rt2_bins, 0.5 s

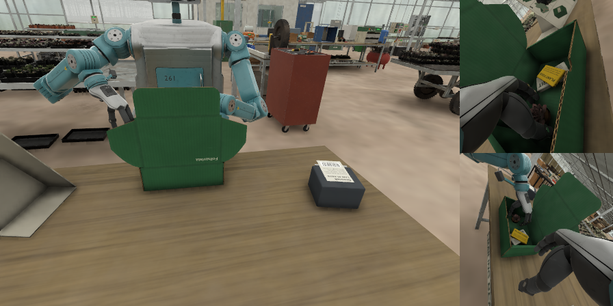R 452 -186 970, 0 1 -100, 69 72 0, 68, tips 15 5 124, 21 88 125, 4 89 126. L 512 60 847, 2 -2 -100, -75 66 -2, 62, tips 15 -7 125, 21 -84 125, 4 -84 125. Base. Camera 1201 30 1287, -86 16 -49, 17 99 3

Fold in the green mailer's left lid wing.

0 128 128 128 128 128 128 73 128 128 128 128 128 128 128 128 128 128 128 178 128 128 128 92 128 128 128 128 128 128 128 128 128 128 128 128
